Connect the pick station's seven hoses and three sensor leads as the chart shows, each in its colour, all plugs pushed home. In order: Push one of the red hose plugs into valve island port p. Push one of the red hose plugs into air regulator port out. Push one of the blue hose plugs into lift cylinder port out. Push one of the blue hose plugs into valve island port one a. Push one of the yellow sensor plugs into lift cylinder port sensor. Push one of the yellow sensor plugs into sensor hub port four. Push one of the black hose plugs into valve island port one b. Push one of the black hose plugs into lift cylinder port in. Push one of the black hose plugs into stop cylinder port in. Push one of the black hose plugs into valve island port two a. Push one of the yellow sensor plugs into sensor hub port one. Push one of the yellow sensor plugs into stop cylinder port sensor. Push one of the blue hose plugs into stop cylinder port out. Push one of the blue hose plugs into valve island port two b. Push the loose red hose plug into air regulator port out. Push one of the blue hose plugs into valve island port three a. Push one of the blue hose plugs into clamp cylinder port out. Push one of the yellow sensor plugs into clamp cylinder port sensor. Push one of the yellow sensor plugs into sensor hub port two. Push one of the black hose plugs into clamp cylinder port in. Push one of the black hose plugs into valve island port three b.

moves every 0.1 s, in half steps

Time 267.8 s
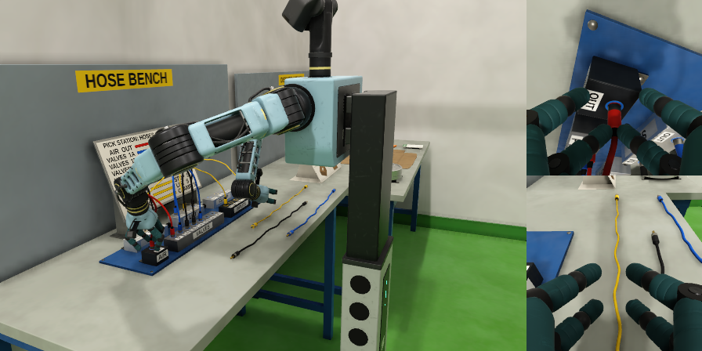C515 R503623638539540583591501458020t519482631i519518631m481518631r481482631e501539632 L413624535504592539401500510041t519528631i519472631m481491631r481510631e454541460

L503494500
Lm500504497r500495497
Lm500505496r500492495
Lm500505496
Lm500508495r500488494
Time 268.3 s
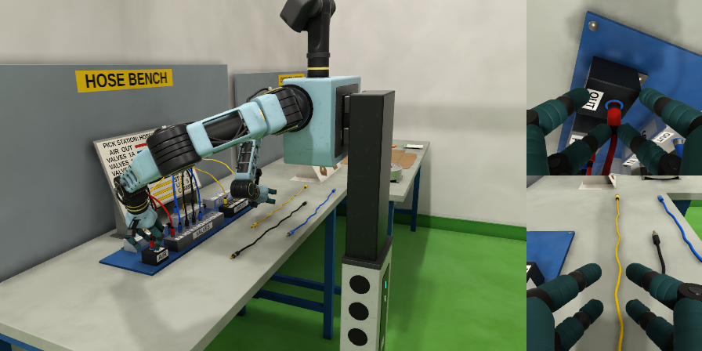C515 R502623638539540583591500458020t519482631i519518631m481518631r481482631e501539632 L413624535504593537401500510041t519528631i519472631m481490631r481510631e454540460

Lm500511494r500485493
Lt500494500i500506500m500499500r500501500
Lt500497499i500505499m500504499r500496498
Lt500486496i500521494m500519491r500481490
Lt500477491i500535484m500534479r500465478
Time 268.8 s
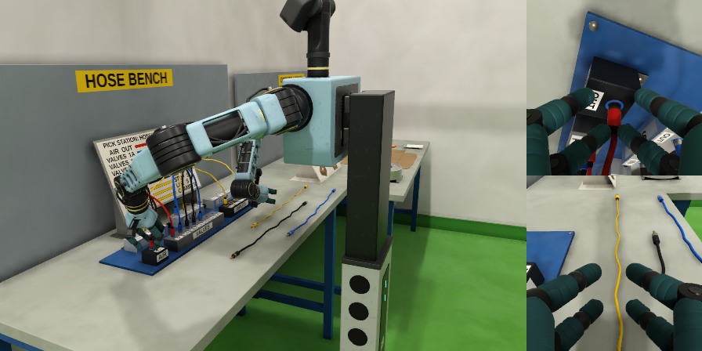C515 R502623638539539583591500458020t519482631i519518631m481518631r481482631e501539632 L413624535504593537401500510028t519523630i519478630m481490631r481510631e454540460

Lt500476490i500535481m500537474r500462473
Lt500503504i500493505m500490501r500508501
L503494500t500509506i500484509m500488501r500511500
L502480491494502501500m500487501r500513500
L503462477486504501500i500491503m500491500r500509500
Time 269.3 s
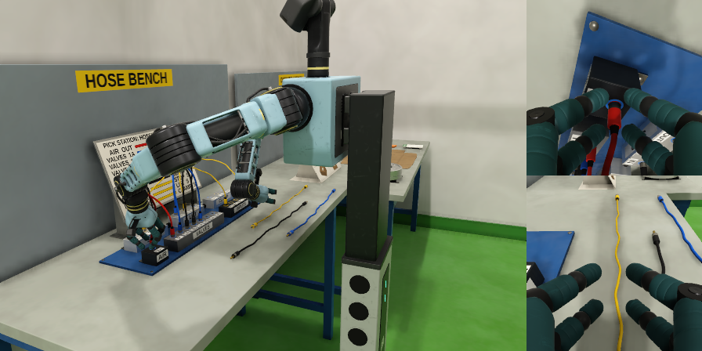C515 R502623638539540583591500458020t519482631i519518631m481518631r481482631e501539632 L413623534504593537401500510015t519517631i519486630m481483631r481517631e454540459

L512444453473502504500m500499500r500502500
L526436428462502505500r500498500
L549442406449500505500
L568456395441498506500e524466465
L581476398434500508500m500501500
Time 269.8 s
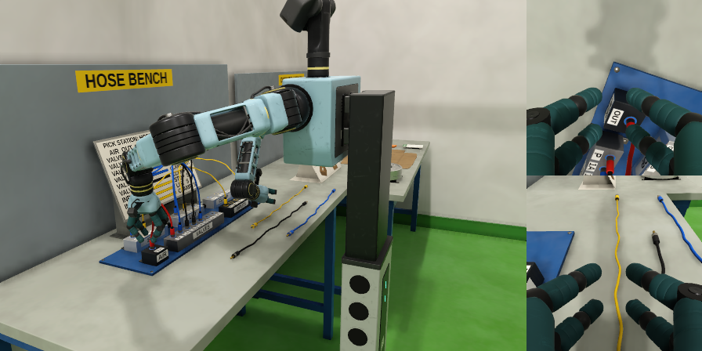C515 R502623638539539583591500458020t519482631i519518631m481518631r481482631e501539632 L419612518501600509401499511019t519518631i519482631m481481631r481518631e459533452

L586490411431502508500
L585506428431508508500
L583516444431510508500
L577524463433516509500
L572528479433518512500
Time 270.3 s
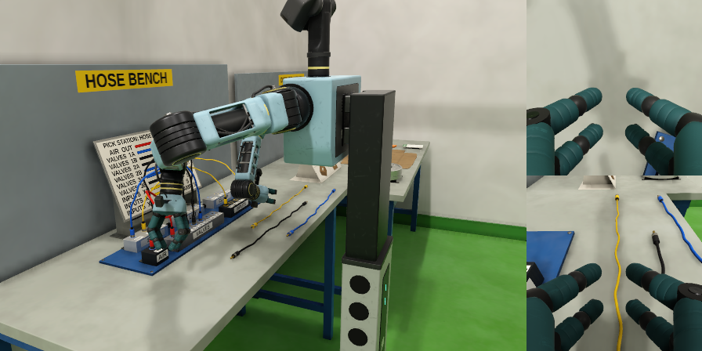C515 R502623638539539583591500458020t519482631i519518631m481518631r481482631e501539632 L436613502492592462401499517019t519518631i519482631m481482631r481518631e457534454

L565532499436524515500
L558534517438526516500e445558623
L552536538441528519500e448556651
L542534553442530520500e459552676
L529530568448530519500e475536694
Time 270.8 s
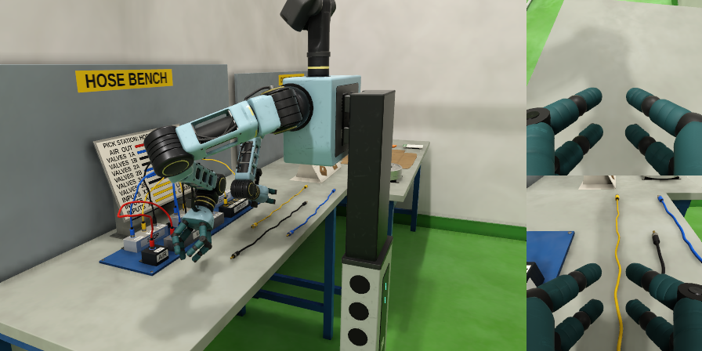C515 R502623638539540583591500458020t519482631i519518631m481518631r481482631e501539632 L448620504472564429407499536019t519518631i519482631m481482631r481518631e447545480

L519524578454528519500e494520697
L507514576463522516500e511510672
L503508565474516512500e520504633
L501502543486510507500e516500578
hold
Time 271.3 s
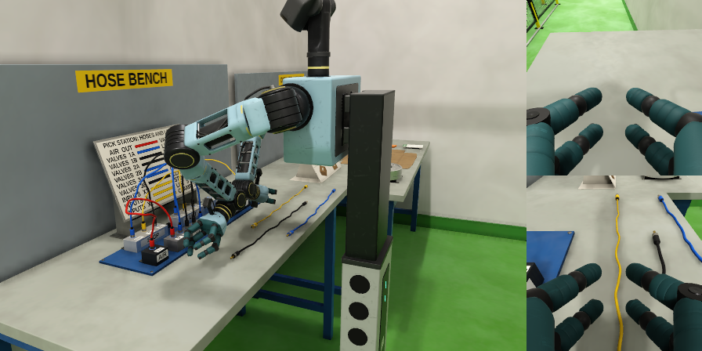C515 R502623638539540583591500458020t519482631i519518631m481518631r481482631e501539632 L449623519454539420414500550019t519518631i519482631m481482631r481518631e448549514

hold
hold
L501500498
hold
hold
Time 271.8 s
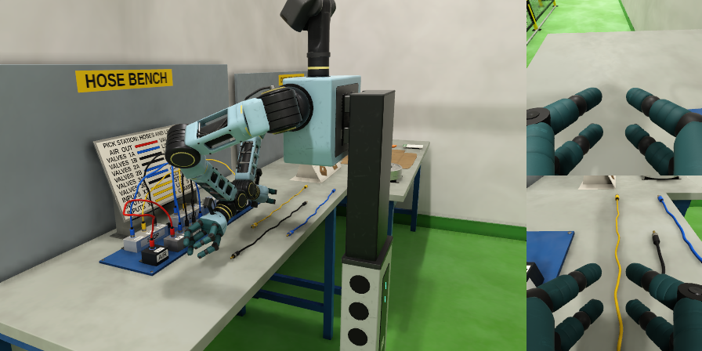C515 R502623638539540583591500458020t519482631i519518631m481518631r481482631e501539632 L449623519453539421414500551019t519518631i519482631m481482631r481518631e448548515

L501500498
hold
hold
L501500498
B499498500
B497492500
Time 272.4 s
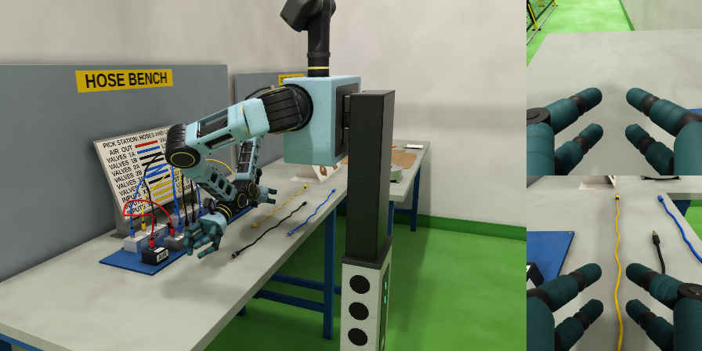C515 R502623638539540583591500458020t519482631i519518631m481518631r481482631e501539632 L449623519453539421414500551019t519518631i519482631m481482631r481518631e448548515

B494483500
B490473501
B487464501
B484456501
B481450501
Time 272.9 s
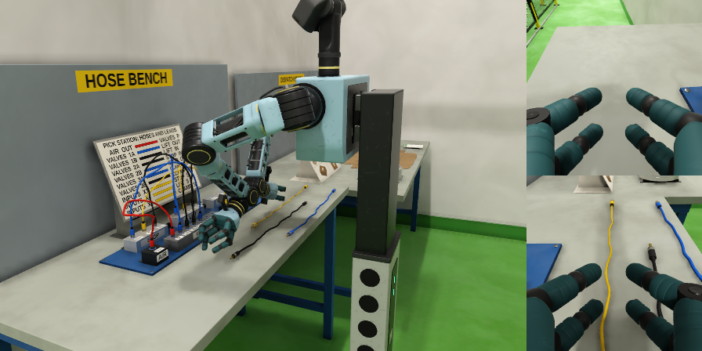C515 R513623649539539583591501458020t519482631i519518631m481518631r481482631e512539643 L460623530453539421414500551019t519518631i519482631m481482631r481518631e460548526

B479444501
B477439501
B476435502
B475432502
B475431501
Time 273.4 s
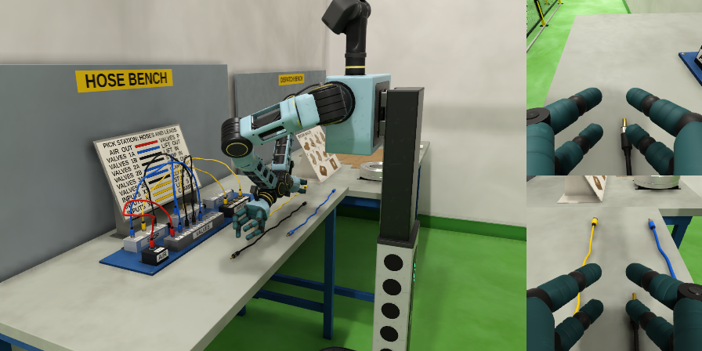C515 R537623672538539584591500458020t519482631i519518631m481518631r481482631e536539666 L485623553454539420414500550019t519518631i519482631m481482631r481518631e484548549

B475432501
B476435501
B477438502
B479442501
B481447501
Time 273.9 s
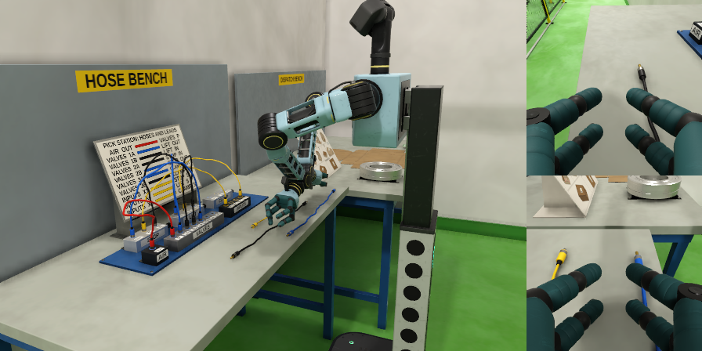C515 R562623697538540584591500459020t519482631i519518631m481518631r481482631e561539691 L510623577454539420413500550019t519518631i519482631m481482631r481518631e509548573

B483454501
B485462501
B489470501
B492479500
B496488500
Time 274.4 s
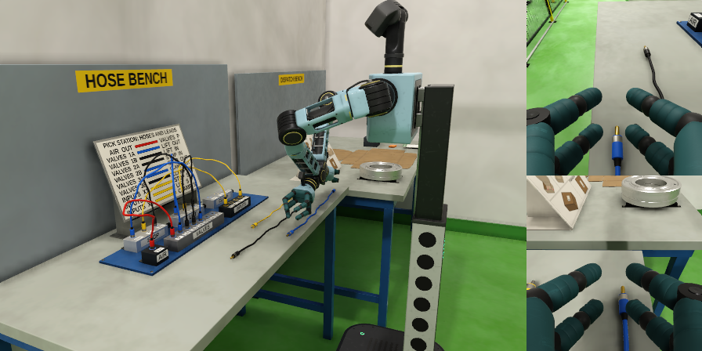C515 R576623711537540584591501459020t519482631i519518631m481518631r481482631e575539704 L525623591454539420413500550019t519518631i519482631m481482631r481518631e524548586

hold
hold
hold
hold
hold
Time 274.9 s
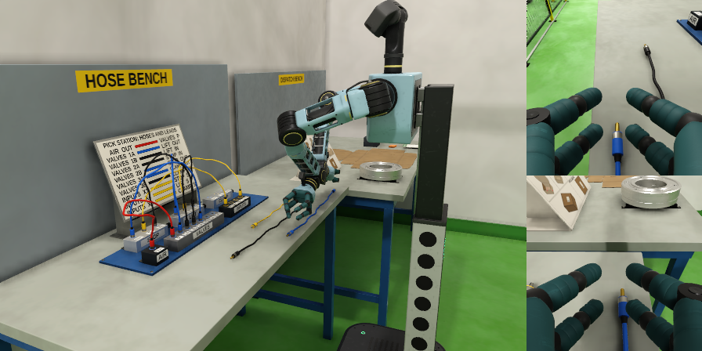C515 R576623711538539584591500459020t519482631i519518631m481518631r481482631e575539705 L525623591454539420413500550019t519518631i519482631m481482631r481518631e524548587

hold
hold
hold
hold
R507510501 L500512500
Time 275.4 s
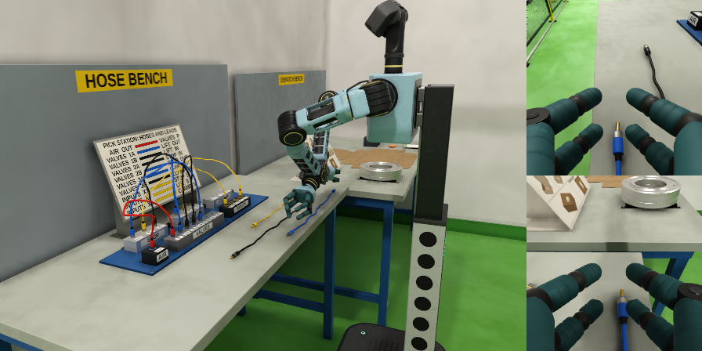C515 R577623711538540584591500459020t519482631i519518631m481518631r481482631e575539705 L525623592454539420413500550019t519518631i519482631m481482631r481518631e524548587

R515524504 L499524504
R519540505 L498540506
R519550505501498498500e512546495 L496550507
R515552504e518552500 L499552504502498501500
R512550502 L500550503
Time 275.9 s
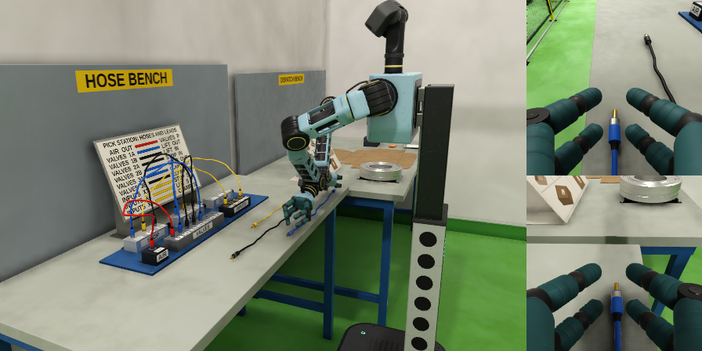C515 R579631712538539584591500459020t519482631i519518631m481518631r481482631e577547704 L524631593455538420413500549019t519518631i519482631m481482631r481518631e528554590

R507540501 L502538501
R503528500e513528497 L503528500
R503514500
R503506500 L501506498
R503502500499500502500
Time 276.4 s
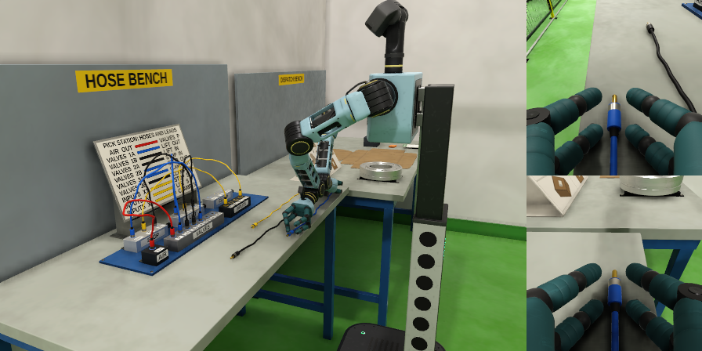C515 R580637712537538584591500460020t519482631i519518631m481518631r481482631e580553704 L524637593455539420413500549019t519518631i519482631m481482631r481518631e530557591

hold
hold
Rt500505500i500495500m500496500r500506500 Lt500495500i500505500m500505500r500496500
R501500498
Rt500505500i500495500 Lt500495500r500496500
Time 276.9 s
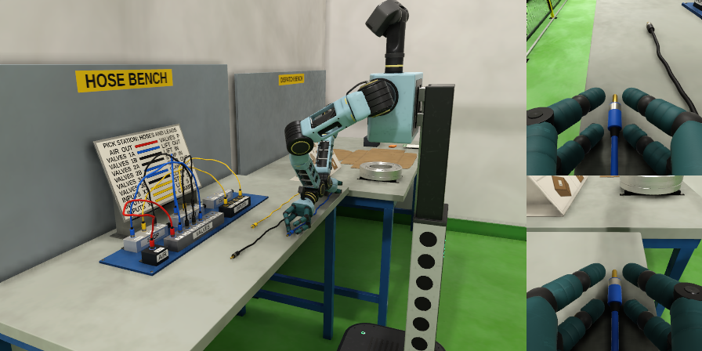C515 R580637712537539584591501460012t519486631i519514631m481516631r481484632e580552704 L524637593455539420413500549012t519514631i519485631m481483632r481515631e530557591

Rt500504500i500496500m500496500r500507499 Lt500496500i500505500m500506500r500496500
Rm500496500 Lt500499500i500501500m500504499r500498500
Rt500501500i500499500m500500501r500503499 Lt500493497i500510496m500513495r500490496
Rt500505498i500493498m500494498r500509497 Lt500486493i500520490m500524489r500480490
Rt500501500i500499500m500498500r500503499 Lt500483491i500525486m500529485r500475486
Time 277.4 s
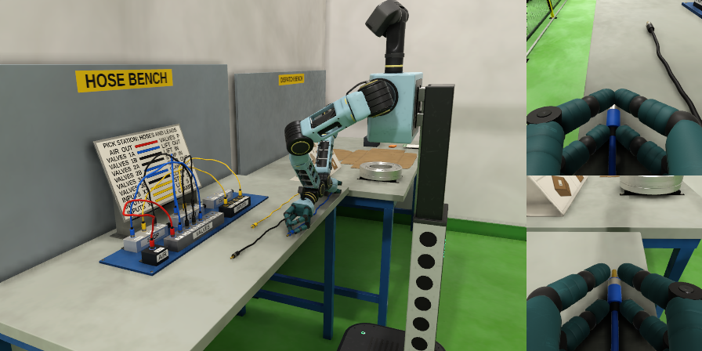C515 R580637712537539584591500460002t519491630i519509630m481512631r481489631e580552704 L524637593455539420413500549000t519506628i519495628m481489630r481509629e530557591

Lt500488494i500518490m500523488r500480489
Rm500498501 Lt500490495i500516491m500521489r500481490
R502500501r500501500 Lt500491496i500515492m500520490r500482491
hold
Rm500498500 Li500514492m500519490r500483491
Rr500502500 Lt500491496i500514493m500519491r500483492
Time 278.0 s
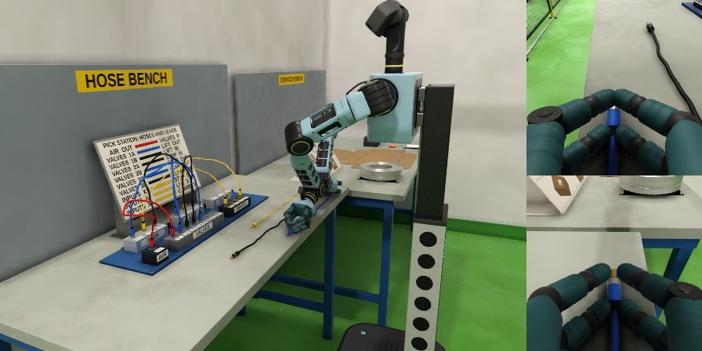C515 R580637712537539584591500460004t519490631i519510631m481511632r481489631e580552704 L524637593455539420413500549000t519506629i519495628m481489630r481509629e530557591

Lt500492496i500513493m500518491r500484492
Rm500498499 Li500513494m500518492r500485493
Lt500492497i500512494m500517492
Lt500493497r500486493
Lt500521502i500487502m500508500r500495501
Rm500497499 Lt500521502r500492500
Rr500502499 Lt500520502m500508501r500492501
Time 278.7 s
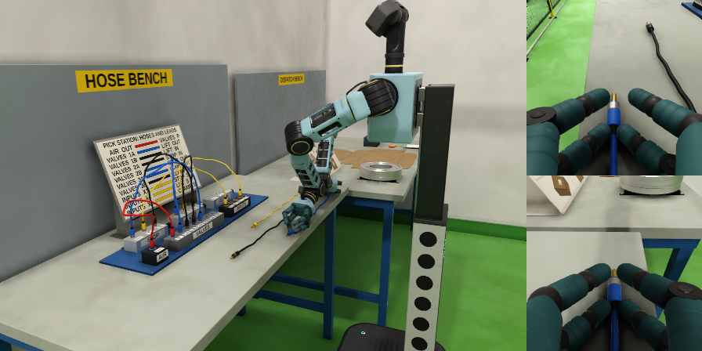C515 R580637712537539584591500460004t519490631i519510631m481511631r481489631e580552704 L524637593455539420413500549020t519523631i519486630m481490632r481510631e530557591

Li500486502m500510499
Li500487501m500513496r500488497
Rm500497499 Lm500516493r500486494
Lm500514493
Lm500512494r500488494
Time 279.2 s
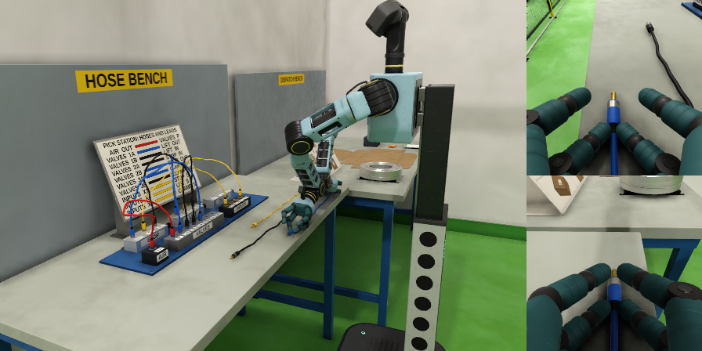C515 R580637712537539584591500460004t519490631i519510631m481511631r481489631e580552704 L524637593455539420413500549040t519528631i519472631m481490633r481509632e530557592

Rr500503499 Lm500511494r500490494
Lr500491495
Lm500512494r500491495
Lm500514493r500489494
Lm500515493r500488494
Lm500517492r500486493
Rt500482500i500510500m500492498r500508498 Lm500517492r500483492
Rm500488496r500512496
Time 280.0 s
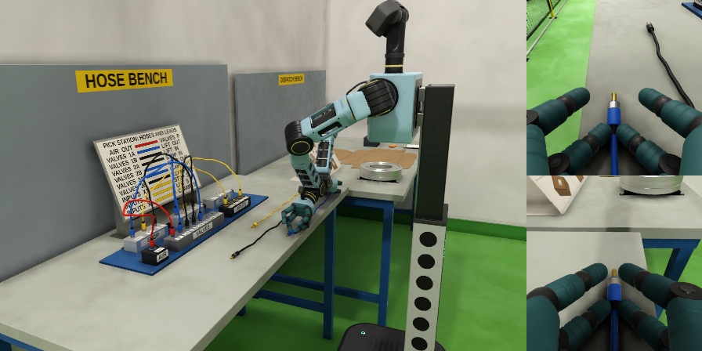C515 R580637712537539584591500460015t519482632i519514631m481511631r481490631e580552704 L524637593455539420413500549040t519528631i519472631m481490632r481509631e530557591

Ri500510500m500486495r500514496
Ri500512500m500485494r500515495
Ri500510500m500483493r500516493
Rm500483492r500517492
hold
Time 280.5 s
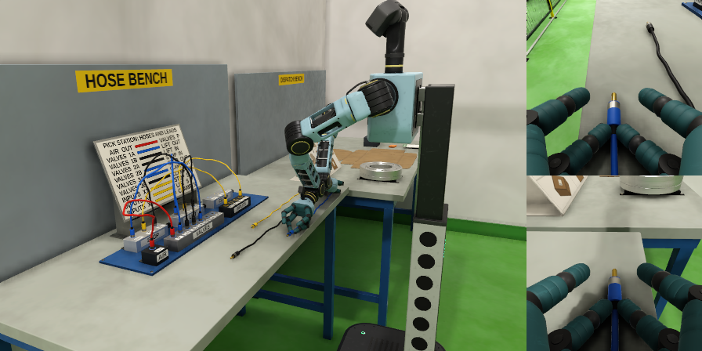C515 R580637712537539584591500460040t519472631i519528631m481510632r481491632e580552704 L524637593455539420413500549040t519528631i519472631m481490632r481509631e530557591

hold
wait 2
R503496503489500504500 L498496496509500495500
R505492507477500509500e514470553 L498492493521500487500
R505484509463500516500e529454584 L495484491535500480500
R507478511455502520500e552446607 L495478488546498476500m500505498r500496499
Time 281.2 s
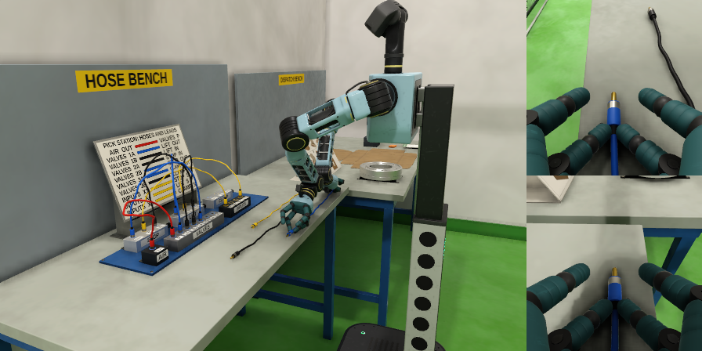C515 R580636713534553578592500460040t519472631i519528631m481510632r481491632e582548711 L523636592458553426413501549040t519528631i519472631m481490632r481509631e526553586

R510474510448502522500e574448615 L496474486550496474500m500508496r500493497
R510472510447502524500e598458617 L497472487554494472500m500511494r500490496
R508468509446502525500e620466612 L497468487554494472500m500513493r500487495e486442366
R505462509446502525500e629462598 L496462489554492472500m500516492r500485493e503450352
R504454508446502525500 L498454493554492472500m500517491r500484492
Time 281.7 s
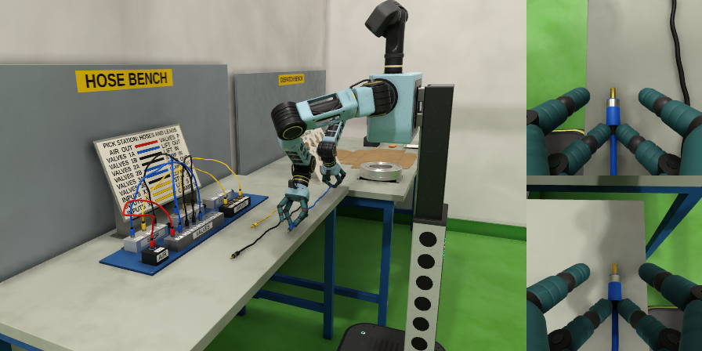C515 R581630714523584549591499459040t519472631i519528631m481510632r481491632e602539735 L523630591476585452411500546040t519528631i519472631m481490631r481509631e520539561

R502452501446502525500 L501452496556492473500
R499452494444502527500 L503452503556494473500
R496456489444502527500 L505456509556496473500
R494464485446502525500 L509462515554498475500
R492472481448500525500 L510472519553500476500
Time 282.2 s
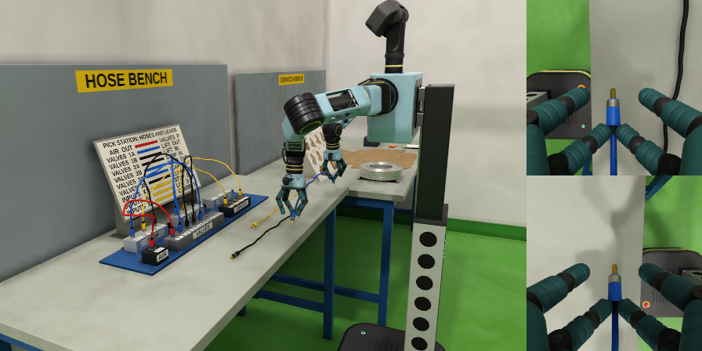C515 R580621712505599511591500458040t519472631i519528631m481510632r481491632e630530745 L524621593496599490410500543040t519528631i519472631m481490631r481509631e529531533

R491482480457500521500 L509480520545500480500
R491488482466500516500 L507488516535500485500
R495494488480500509500 L505494509
L502498504
hold
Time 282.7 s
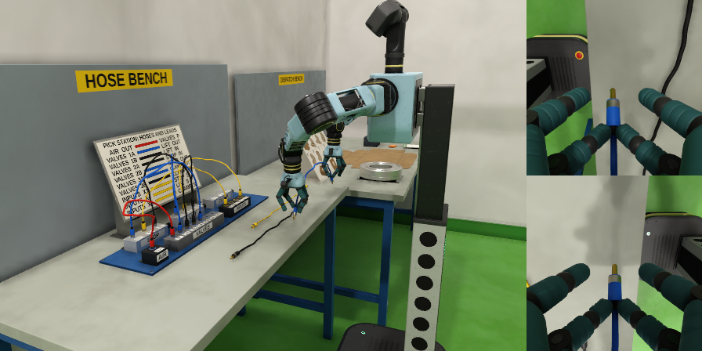C515 R578619709496600492591500458040t519472631i519528631m481510632r481491632e641530745 L526620596504600509410500543040t519528631i519472631m481490631r481509631e535530524

hold
L503500500501500498500
hold
hold
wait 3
R501500498
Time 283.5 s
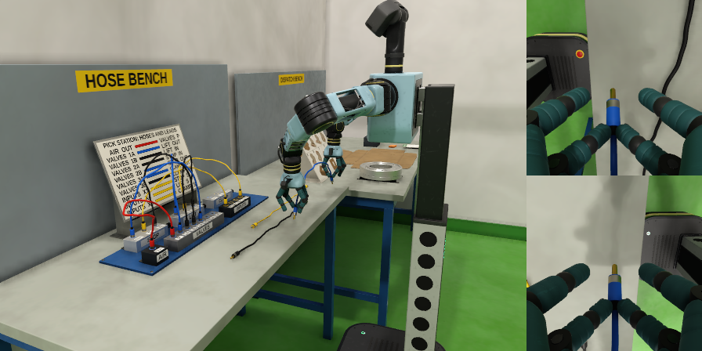C515 R578619709496600492591500458040t519472631i519528631m481510632r481491632e641530745 L526620596505599509410500543040t519528631i519472631m481490631r481509631e535530524

hold
hold
R501500498 B503502500
B510508500
B521516499
B531524499
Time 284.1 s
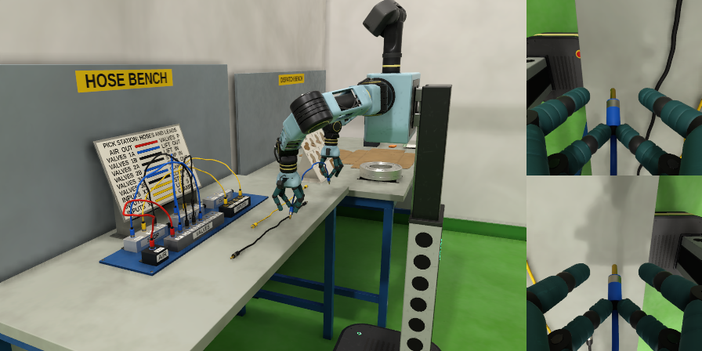C515 R573619708496600492590501457040t519472631i519528631m481510632r481491632e635530744 L520619596504599509410500543040t519528631i519472631m481490631r481509631e530530523

B540531499
B547537500
B551540499
B552540499
B550538499
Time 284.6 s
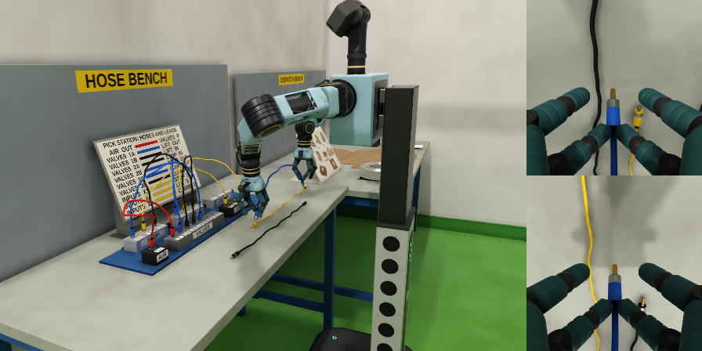C515 R541620700496600492590500457040t519472631i519528631m481510632r481491632e607530738 L488620588505599509410500543040t519528631i519472631m481490631r481509631e501530517

L506496499 B545535499
B538530499
B529522499
B519514500
hold
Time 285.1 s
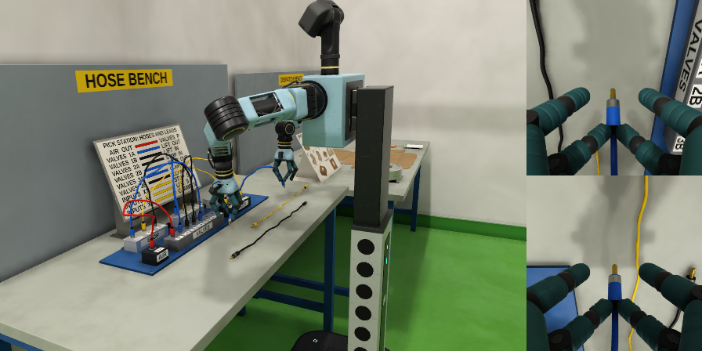C515 R521620696497600492590500457040t519472631i519528631m481510632r481491632e585530733 L468620584505599510410500543040t519528631i519472631m481490631r481509631e479530512

hold
hold
hold
hold
hold
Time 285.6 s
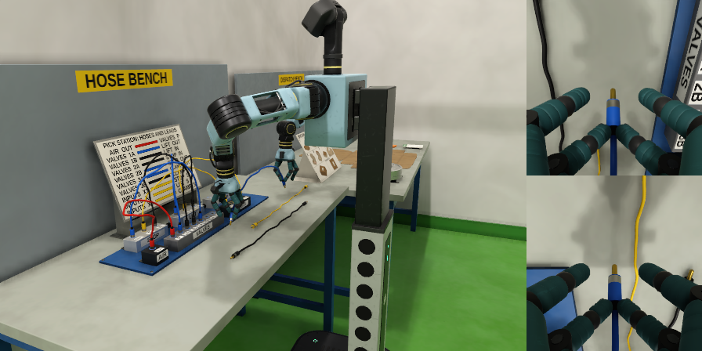C515 R522620696496600492590500457040t519472631i519528631m481510632r481491632e585530733 L469619585505599509410500543040t519528631i519472631m481490631r481509631e478530512

hold
hold
hold
hold
hold
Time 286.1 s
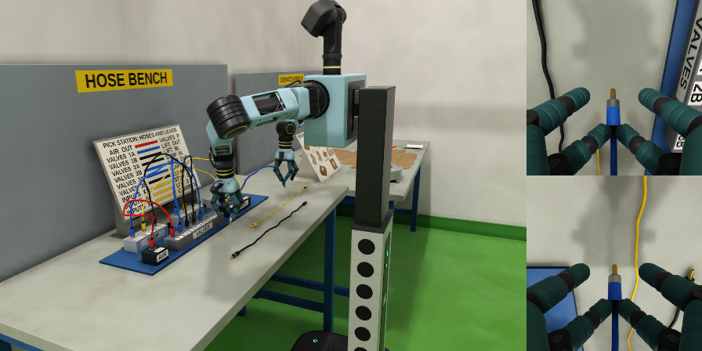C515 R523620696496600492590500457040t519472631i519528631m481510632r481491632e585530733 L469619584505599509410500543040t519528631i519472631m481490631r481509631e478530512

hold
hold
hold
hold
hold
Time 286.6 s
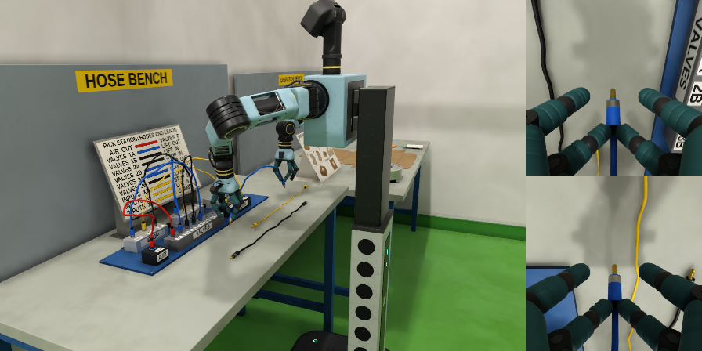C515 R522620696496600492590500457040t519472631i519528631m481510632r481491632e585530733 L469620584505599509410500543040t519528631i519472631m481490631r481509631e478530512

hold
hold
hold
R494490485499508502500 L500482497496500502500
R484480472497518500500 L495464496492498504500
R468468451496534502500 L491444495488496505500
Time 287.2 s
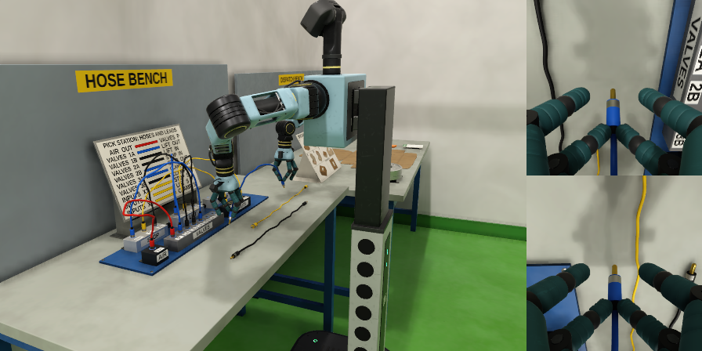C515 R521618695495600492588500453040t519472631i519528631m481510632r481491632e584530733 L468617584504600508410500543040t519528631i519472631m481490631r481509631e479529512

R456460438495544503500 L487432494485494506500
R440454425493556505500 L484424494481492508500
R430452419495562506500 L481422495478492508500
R422452415495566506500 L481422498478492508500
R418456417495566506500e394494478 L478426498478492508500
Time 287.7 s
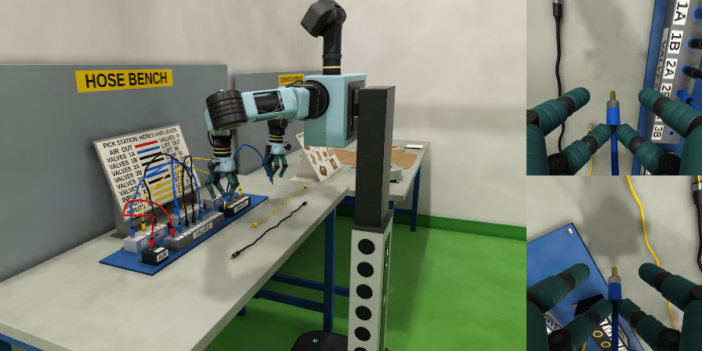C515 R508609679489599492563500422040t519472631i519528631m481510632r481491632e568530732 L465601583498600494408500538040t519528631i519472631m481490631r481509631e477525513

R414460422495568509500 L478428498478490508500
R412464428495568509500 L480430499479490506500
R407468434498568509500 L480430499479490506500e478468533
R403472438498568509500 L482434500481492508500
R398480445501568508500 L480434502481492508500
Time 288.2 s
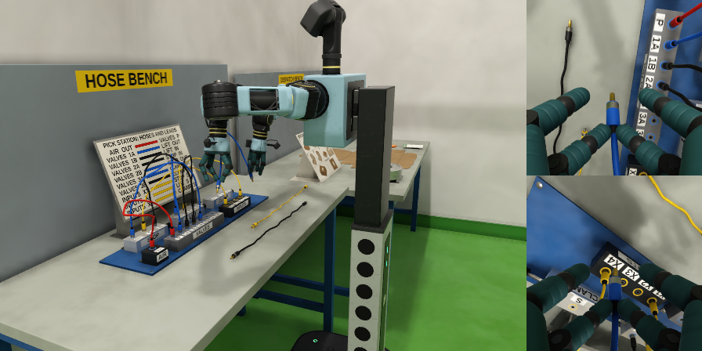C515 R488602664481598498517501402040t519472631i519528631m481510632r481491632e545529723 L460586582494598479405501531040t519528631i519472631m481490631r481509631e473519519

R396486450501568508500 L477436502481490508500
R391496459501568508500 L476436504479490506500
R385506473501568508500 L475438505479490506500
R380526489502566510500 L475440505479490506500
R380544507502562510500e439530411 L474442507479488506500e485462547
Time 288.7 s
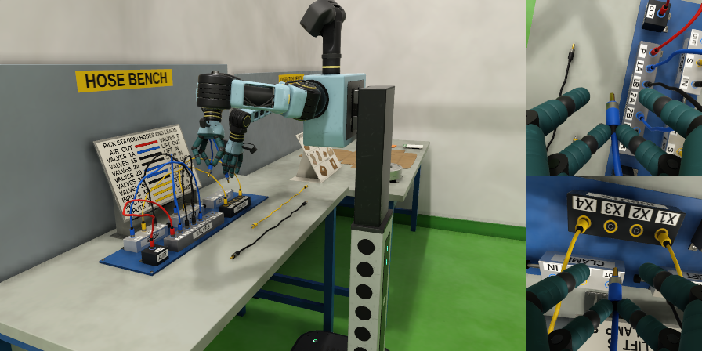C515 R463602656479597509467502406040t519472631i519528631m481510632r481491632e526533706 L454573583491593465403500524040t519528631i519472631m481490631r481509631e469514527

R396562526502552510500e455534422 L476454504479490506500e488460547
R420572538502540510500 L479466503481492505500e490462544
R450566539501524508500 L486480501482496503500e492474535
R473552532501512508500 L493488502487498503500e494480529
R489532522501504506500 Le498488519
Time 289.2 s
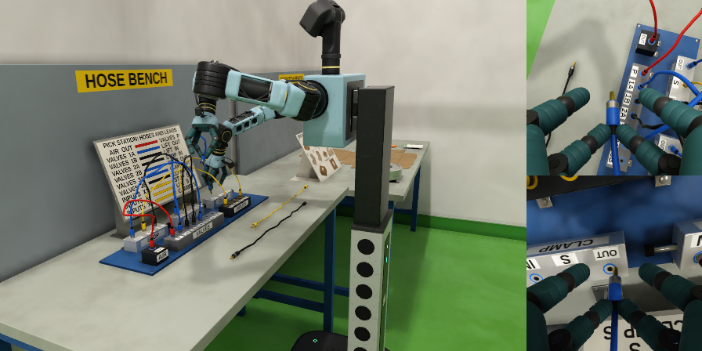C515 R446615662478596516442501418040t519472631i519528631m481510632r481491632e520540693 L449566583491587452402500519040t519528631i519472631m481490631r481509631e467507535

hold
hold
L503498500500500500500
hold
hold
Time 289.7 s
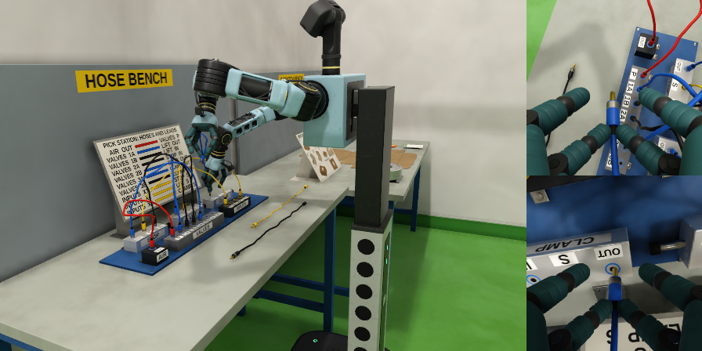C515 R445617663477596517442500419040t519472631i519528631m481510632r481491632e520541693 L449566583490587451402500519040t519528631i519472631m481490631r481509631e467506535

hold
R505498504
L504498501
hold
hold
R501502506 L503498503
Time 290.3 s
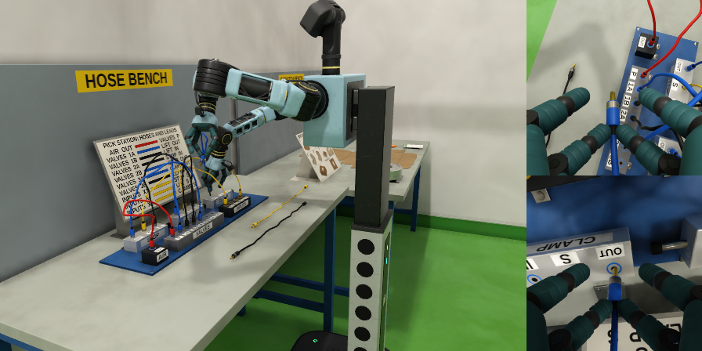C515 R445617664477596517442500419040t519472631i519528631m481510632r481491632e520541694 L449566583490587451402500519040t519528631i519472631m481490631r481509631e467506535

R498508509
R498510509
R498508506
R499504504
R499504504
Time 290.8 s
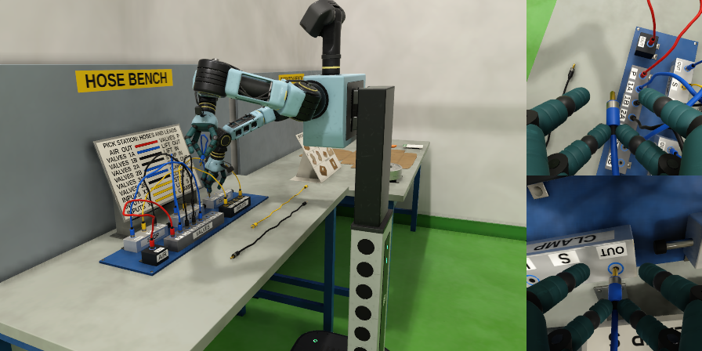C515 R444619665477596517442500419040t519472631i519528631m481510632r481491632e520542693 L449566583490587451402500519040t519528631i519472631m481490631r481509631e467506536

R499504504
R499504504
R502504501
R503504500
hold
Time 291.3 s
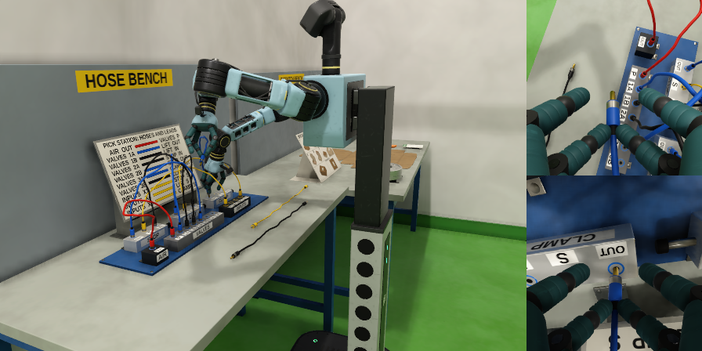C515 R444620665477596517442500419040t519472631i519528631m481510632r481491632e520543692 L449566583490587451402500519040t519528631i519472631m481490631r481509631e467506535

hold
hold
hold
R507502498
R509502495
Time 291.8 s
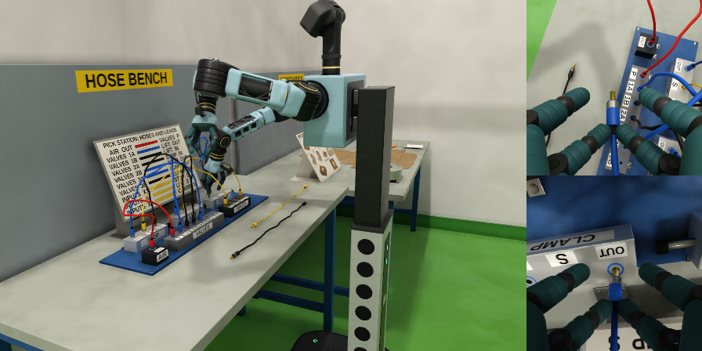C515 R444620665477596517442500419040t519472631i519528631m481510632r481491632e520543692 L449566583490587451402500519040t519528631i519472631m481490631r481509631e467506536

R514502493
R514502493
R509506495
R507512498
R506516499
